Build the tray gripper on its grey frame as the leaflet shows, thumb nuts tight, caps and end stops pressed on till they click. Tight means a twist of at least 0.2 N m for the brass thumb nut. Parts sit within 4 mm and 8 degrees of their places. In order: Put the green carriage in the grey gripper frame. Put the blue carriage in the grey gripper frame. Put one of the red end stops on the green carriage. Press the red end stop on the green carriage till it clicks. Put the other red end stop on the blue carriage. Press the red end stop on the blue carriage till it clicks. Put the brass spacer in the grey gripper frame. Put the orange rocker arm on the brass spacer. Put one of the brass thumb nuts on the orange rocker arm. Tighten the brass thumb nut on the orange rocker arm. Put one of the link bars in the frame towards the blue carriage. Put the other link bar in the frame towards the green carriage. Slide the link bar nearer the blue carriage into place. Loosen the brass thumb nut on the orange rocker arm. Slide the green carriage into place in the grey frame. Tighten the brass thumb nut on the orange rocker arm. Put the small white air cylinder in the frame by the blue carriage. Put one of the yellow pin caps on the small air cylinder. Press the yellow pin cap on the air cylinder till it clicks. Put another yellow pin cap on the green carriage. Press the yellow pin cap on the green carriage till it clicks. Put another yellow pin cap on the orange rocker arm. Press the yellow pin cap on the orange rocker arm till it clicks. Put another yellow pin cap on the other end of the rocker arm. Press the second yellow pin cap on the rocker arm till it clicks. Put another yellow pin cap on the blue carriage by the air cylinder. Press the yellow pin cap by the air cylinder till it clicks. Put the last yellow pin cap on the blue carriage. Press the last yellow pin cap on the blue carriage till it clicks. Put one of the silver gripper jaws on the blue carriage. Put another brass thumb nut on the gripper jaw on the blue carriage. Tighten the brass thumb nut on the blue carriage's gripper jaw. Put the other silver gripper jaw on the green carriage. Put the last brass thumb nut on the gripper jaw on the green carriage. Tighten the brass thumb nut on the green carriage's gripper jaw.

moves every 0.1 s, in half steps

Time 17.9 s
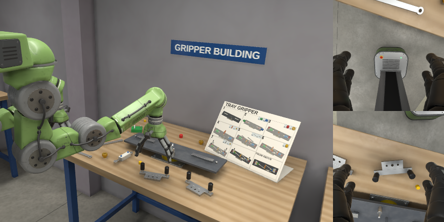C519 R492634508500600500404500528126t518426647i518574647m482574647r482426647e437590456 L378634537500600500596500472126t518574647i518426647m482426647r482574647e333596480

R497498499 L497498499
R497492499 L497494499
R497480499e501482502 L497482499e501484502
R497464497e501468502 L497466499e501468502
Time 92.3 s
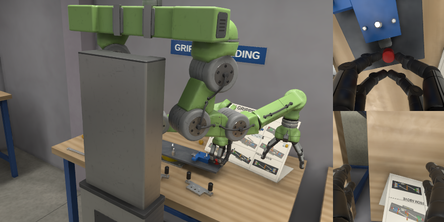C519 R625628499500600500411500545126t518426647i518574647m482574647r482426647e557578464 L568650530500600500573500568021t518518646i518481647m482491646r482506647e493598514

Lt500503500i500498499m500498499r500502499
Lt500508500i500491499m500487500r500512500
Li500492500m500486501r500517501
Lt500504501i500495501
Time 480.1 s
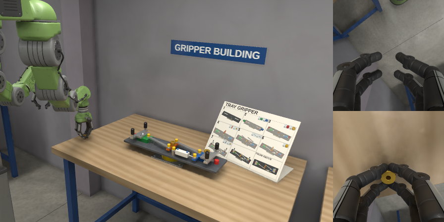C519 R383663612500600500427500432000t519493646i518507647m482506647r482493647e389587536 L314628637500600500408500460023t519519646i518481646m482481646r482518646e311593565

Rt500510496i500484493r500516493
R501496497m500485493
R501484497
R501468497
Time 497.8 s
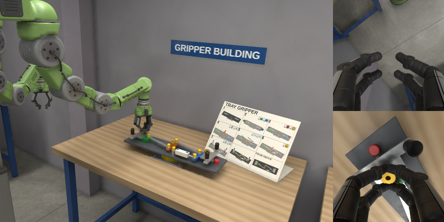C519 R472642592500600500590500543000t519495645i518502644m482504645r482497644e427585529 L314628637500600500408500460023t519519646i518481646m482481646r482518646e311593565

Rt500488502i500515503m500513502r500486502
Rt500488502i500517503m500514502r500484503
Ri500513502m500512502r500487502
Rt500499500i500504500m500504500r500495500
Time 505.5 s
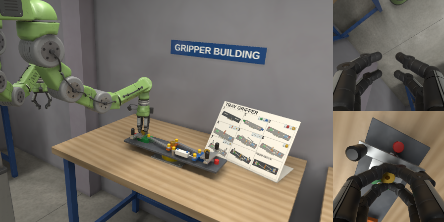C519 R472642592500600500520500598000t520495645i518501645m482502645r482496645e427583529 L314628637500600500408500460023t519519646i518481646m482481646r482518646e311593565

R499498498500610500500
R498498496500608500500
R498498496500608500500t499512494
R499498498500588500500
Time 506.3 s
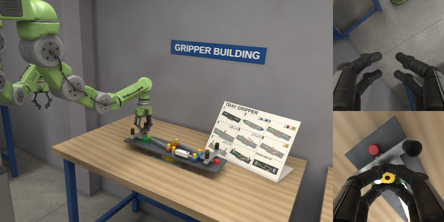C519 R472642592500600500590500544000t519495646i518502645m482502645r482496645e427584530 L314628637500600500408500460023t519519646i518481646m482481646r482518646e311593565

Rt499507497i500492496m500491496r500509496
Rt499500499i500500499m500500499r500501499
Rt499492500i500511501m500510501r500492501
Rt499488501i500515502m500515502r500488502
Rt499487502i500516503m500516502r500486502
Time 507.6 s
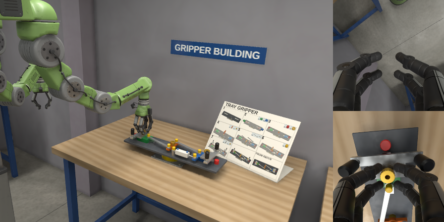C519 R472641592500600500549500587018t518483647i518517647m482517647r482483647e427584530 L314628637500600500408500460023t519519646i518481646m482481646r482518646e311593565

R498498496500392500500
R498498496500392500500
R499496498500392500500
R501496497500392500500
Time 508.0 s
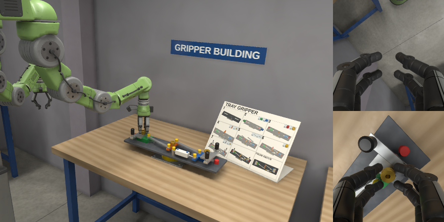C519 R472641592500600500471500596018t518483647i518517647m482517647r482483647e427583529 L314628637500600500408500460023t519519646i518481646m482481646r482518646e311593565

R501496497500392500500
R498498496500392500500
R499496498500392500500
R499496498500392500500
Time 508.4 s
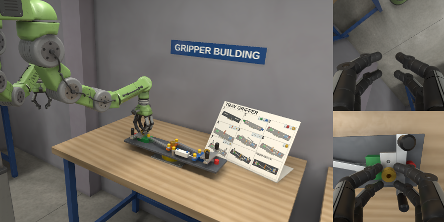C519 R472641592500600500411500545018t518483647i518517647m482517647r482483647e427581529 L314628637500600500408500460023t519519646i518481646m482481646r482518646e311593565

R499496498500392500500
R498498496500392500500
R498500496500392500500
R499500498500392500500
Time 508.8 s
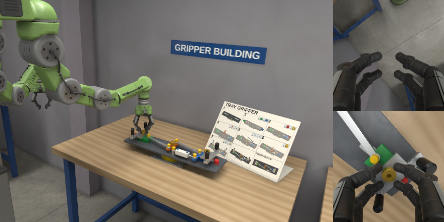C519 R472641592500600500406500466018t518483647i518517647m482517647r482483647e427579529 L314628637500600500408500460023t519519646i518481646m482481646r482518646e311593565

R499498498500392500500
R499498498500390500500
R499498498500392500500
R499500498502392499500
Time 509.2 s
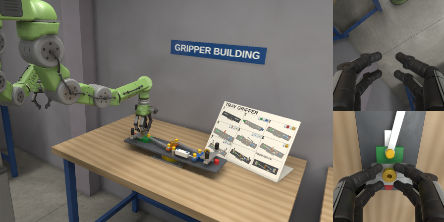C519 R472641592500600500460500408018t518483647i518517647m482517647r482483647e427577529 L314628637500600500408500460023t519519646i518481646m482481646r482518646e311593565

R500502496502392499500
R500500496500392500500
R499498498500392500500
R499500498500392500500
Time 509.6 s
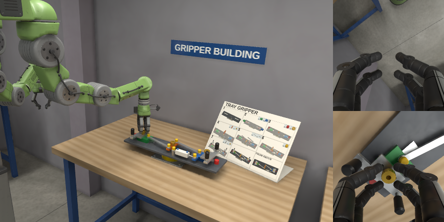C519 R472641592500600500539500408018t518483647i518517647m482517647r482483647e427575529 L314628637500600500408500460023t519519646i518481646m482481646r482518646e311593565

R499500498500392500500
R498500496500392500500
R498500496501392502500
R498502496501394502500
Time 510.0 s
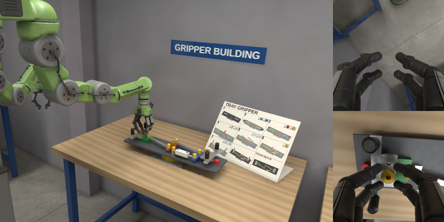C519 R472641592500600500593500464018t518483647i518517647m482517647r482483647e427573529 L314628637500600500408500460023t519519646i518481646m482481646r482518646e311593565

R501500497500400500500
R499500498500414500500
R499498498500450500500
Re502454506
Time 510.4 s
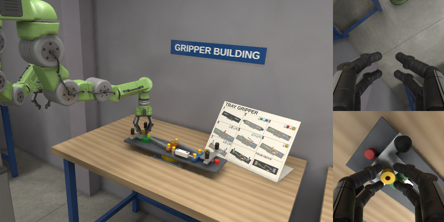C519 R472642592500600500597500523018t518483647i518517647m482517647r482483647e427569530 L314628637500600500408500460023t519519646i518481646m482481646r482518646e311593565

R498498496502498499500
Re503488503
hold
hold
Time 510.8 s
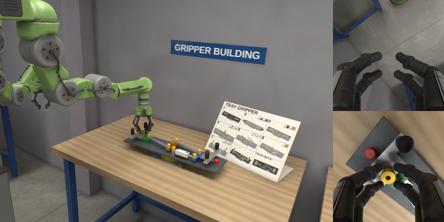C519 R472642592500600500597500524018t518483647i518517647m482517647r482483647e427566530 L314628637500600500408500460023t519519646i518481646m482481646r482518646e311593565

Rt500504500i500496500m500497500r500504500
Rt500505500i500495500m500495500r500506500
Rt500505500i500494500m500495500
Rt500505500i500494500m500495500r500506500
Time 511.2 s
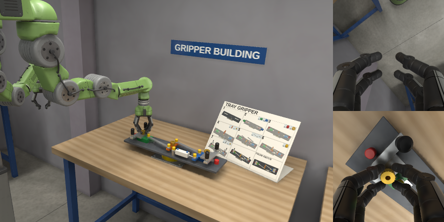C519 R472642592500600500597500523009t518488647i518512647m482513647r482487647e427566530 L314628637500600500408500460023t519519646i518481646m482481646r482518646e311593565

Rt500505500i500494500m500495500r500506500
Rt500505500i500494500m500495500r500506500
R499498498500510500500t500506500i500495500m500495500r500501500
R501498497500548500500t500502499i500497499m500498499r500503498e503514503
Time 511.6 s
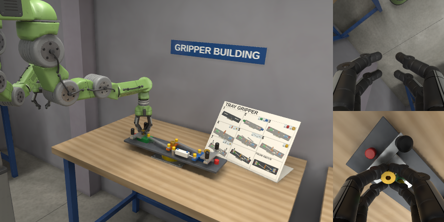C519 R472642592500600500598500521000t518492647i518507648m482508647r482491648e427567530 L314628637500600500408500460023t519519646i518481646m482481646r482518646e311593565

R501500497500588500500t500506497i500490495m500491496r500511495
R499500498500606500500t500511494i500484491m500484492r500518492
R500498500500608500500t500515493i500479489m500480490r500521490
R499498498500608500500
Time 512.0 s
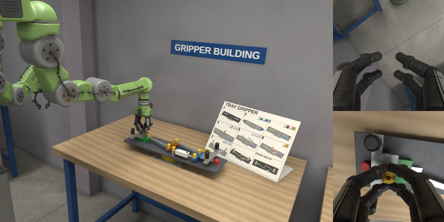C519 R472642592500600500587500451000t519494646i518505646m482504645r482497645e427571530 L314628637500600500408500460023t519519646i518481646m482481646r482518646e311593565

R499498498500608500500
R499498498500608500500
R501498497500608500500
R501498497500608500500
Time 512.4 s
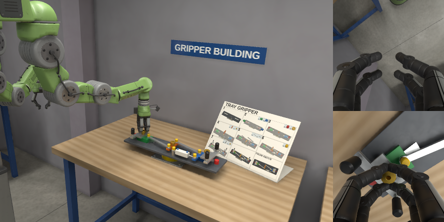C519 R472642592500600500525500403000t519494646i518505646m482504645r482498645e427574529 L314628637500600500408500460023t519519646i518481646m482481646r482518646e311593565

R501498497499610498500
R499498498499608498500
R499498498500608500500
R499498498500608500500
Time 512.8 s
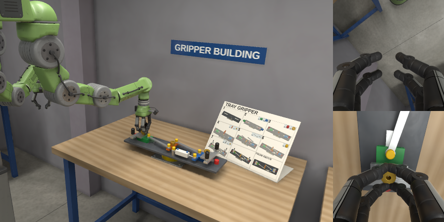C519 R472642592500600500447500415000t519496646i518503646m482505646r482498645e427577529 L314628637500600500408500460023t519519646i518481646m482481646r482518646e311593565

R499498498500608500500
R499498498500608500500
R499498498500608500500t499513493m500482490
R499498498500608500500m500481490
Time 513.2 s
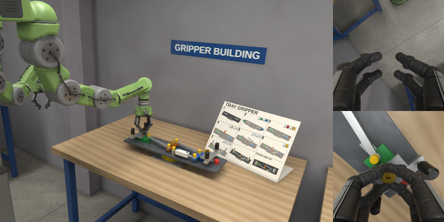C519 R472642592500600500402500479000t519495646i518503646m482506646r482498645e427579529 L314628637500600500408500460023t519519646i518481646m482481646r482518646e311593565

R499498498500610500500
R500498500500610500500
R502498499500610500500e503496503
R499498498500610500500
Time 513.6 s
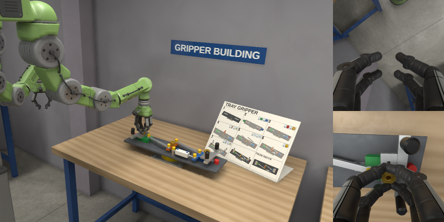C519 R472642592500600500418500557000t519493647i518500644m482507647r482500644e427581529 L314628637500600500408500460023t519519646i518481646m482481646r482518646e311593565

R499498498500608500500
R499496498500608500500
R499498498500610500500
R499498498500610500500
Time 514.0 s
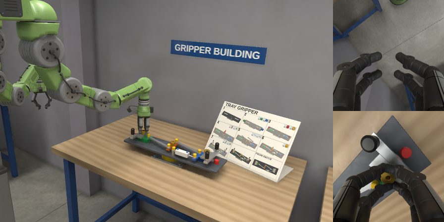C519 R472642592500600500484500599000t519491648i518498644m482509648r482502643e427582529 L314628637500600500408500460023t519519646i518481646m482481646r482518646e311593565

R499498498500610500500m500477488
R499498498500610500500
R499498498500610500500i500488493
R499500498500610500500
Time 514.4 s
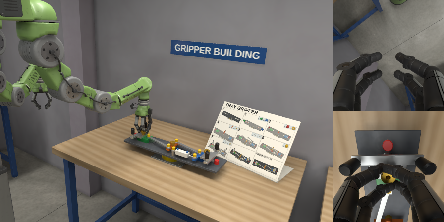C519 R472641592500600500560500580000t518488649i518496643m482513649r482505642e427583530 L314628637500600500408500460023t519519646i518481646m482481646r482518646e311593565

R501504497500600500500m500473487
R501504497500562500500r500508495
R498504496498524501500
hold
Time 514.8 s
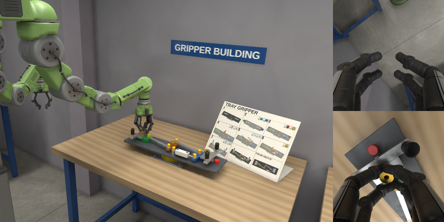C519 R472641592500600500590500544000t518488648i518497643m482514649r482505642e427584530 L314628637500600500408500460023t519519646i518481646m482481646r482518646e311593565

hold
Ri500489494m500473487r500508495
Rt500513494i500497498m500481491r500500499
Rt500502497i500510502m500494496r500487503
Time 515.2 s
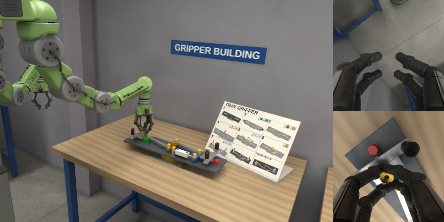C519 R472641592500600500590500543000t518488648i518497643m482514649r482505641e427584530 L314628637500600500408500460023t519519646i518481646m482481646r482518646e311593565

Rt500495498i500519504m500502498r500479505
Ri500519504m500503498r500479505
Rt500495500r500481506
Rr500481506
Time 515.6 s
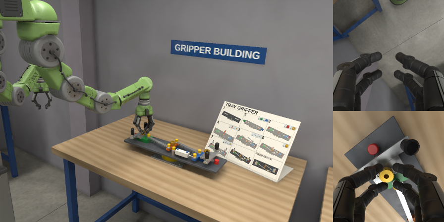C519 R472642592500600500590500543016t518483647i518516646m482516646r482487646e427584530 L314628637500600500408500460023t519519646i518481646m482481646r482518646e311593565

Rr500486504
Rr500497500
Rr500502499
Rr500504499
hold
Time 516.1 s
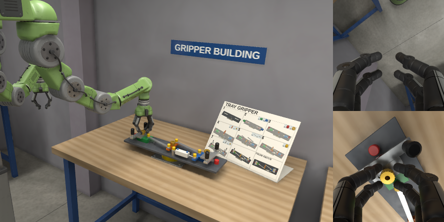C519 R472642592500600500590500543018t518483647i518517646m482517646r482482647e427584530 L314628637500600500408500460023t519519646i518481646m482481646r482518646e311593565

hold
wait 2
R499500498
hold
hold
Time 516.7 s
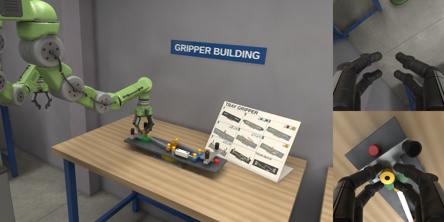C519 R472642592500600500590500543018t518483647i518517646m482517646r482483647e427584530 L314628637500600500408500460023t519519646i518481646m482481646r482518646e311593565

R498496496i500501500m500501500r500499500
R498472496t500494500i500507500m500507500r500494500
R498446496t500488500i500512500m500512500r500488500
R494424492t500484500i500516500m500516500r500484500
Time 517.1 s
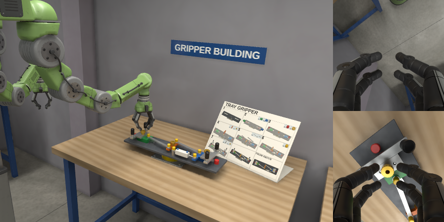C519 R472634592500600500590500544034t518475647i518524646m482524646r482476647e427583530 L314628637500600500408500460023t519519646i518481646m482481646r482518646e311593565

R487418479500500500500t500483500i500518500m500518500r500482500
R469436457t500483500i500519500m500519500r500481500
R452466431t500485500i500516500m500516500r500484500
R442488418
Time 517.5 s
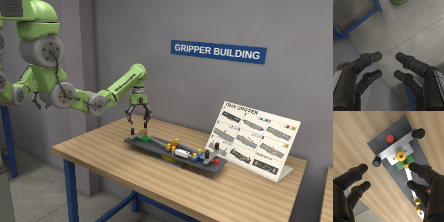C519 R464623581501600501590499543075t518454647i518545647m482545647r482455647e422584523 L314628637500600500408500460023t519519646i518481646m482481646r482518646e311593565

R441496416
R442502418
R446502423
R456502438
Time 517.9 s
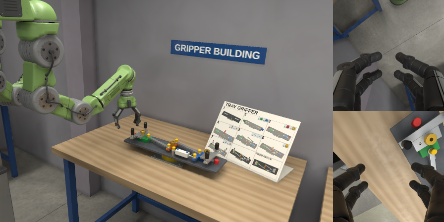C519 R452623565501600501590499544080t518452647i518548647m482548647r482452647e411589508 L314628637500600500408500460023t519519646i518481646m482481646r482518646e311593565

R469502457
R484502477
hold
hold
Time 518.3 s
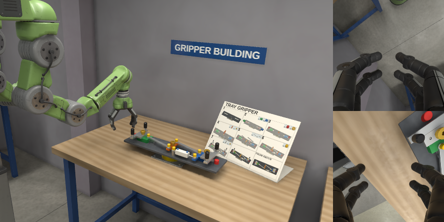C519 R449623561500600500590500544080t518452647i518548647m482548647r482452647e407588503 L314628637500600500408500460023t519519646i518481646m482481646r482518646e311593565

Re492472492
R498500496
hold
R498498496
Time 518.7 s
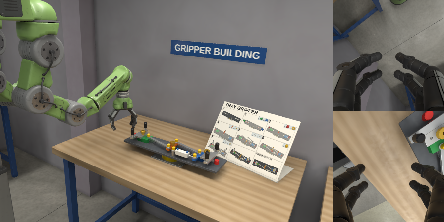C519 R449623561500600500590500543080t518452647i518548647m482548647r482452647e407588503 L314628637500600500408500460023t519519646i518481646m482481646r482518646e311593565

hold
hold
hold
hold
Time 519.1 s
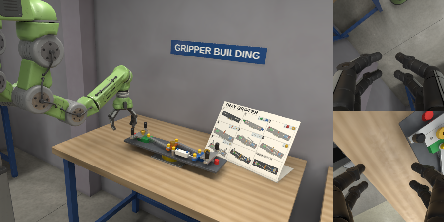C519 R449623561500600500590500543080t518452647i518548647m482548647r482452647e407588503 L314628637500600500408500460023t519519646i518481646m482481646r482518646e311593565

hold
hold
hold
hold
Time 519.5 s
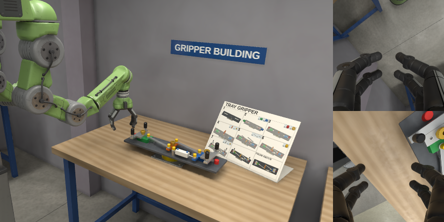C519 R449623561500600500590500543080t518452647i518548647m482548647r482452647e407588503 L314628637500600500408500460023t519519646i518481646m482481646r482518646e311593565

done
